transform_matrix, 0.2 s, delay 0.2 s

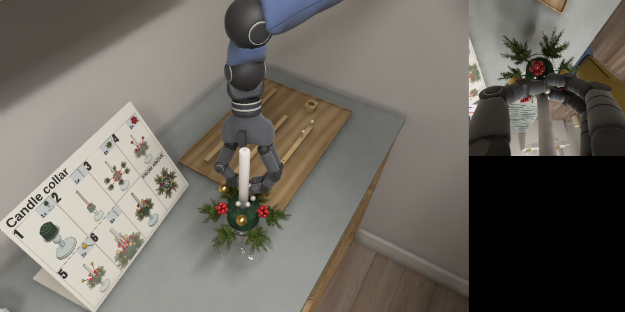R 673 -239 221, -24 26 -94, -93 -33 14, 2, tips 0 -14 159, 15 9 159, -15 13 161. Base. Camera 400 226 898, 38 -57 -73, -83 -56 0
matrix: 0.272 -0.933 -0.236 0.673 -0.907 -0.331 0.261 -0.239 -0.322 0.143 -0.936 0.221; gripper: 0.002; thumb: 0.000 -0.014 0.159; index: 0.015 0.009 0.159; middle: -0.015 0.013 0.161
base: 0.000 0.000 0.000

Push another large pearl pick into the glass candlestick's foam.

matrix: 0.272 -0.933 -0.235 0.673 -0.907 -0.330 0.262 -0.239 -0.322 0.142 -0.936 0.217; gripper: 0.000; thumb: 0.000 -0.012 0.158; middle: -0.015 0.009 0.159
